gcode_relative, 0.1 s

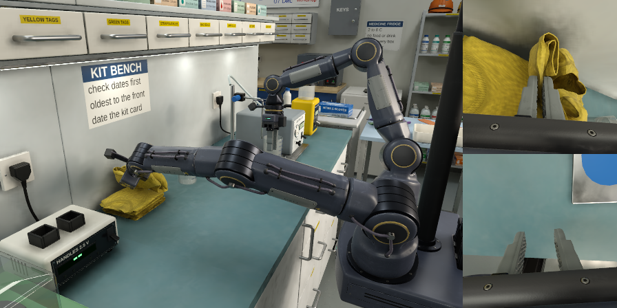R 484 -194 165, -6 17 -98, 3 -98 -17, 34. L 839 165 111, 71 -44 -55, 2 -76 64, 6. Base. Camera 54 953 567, 44 -84 -33, -89 -46 1

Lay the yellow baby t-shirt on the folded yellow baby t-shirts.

T2 G91 G1 X-0.1 Y3.1 Z-3.1 A-0.3 B0.0 C0.0 S7.3
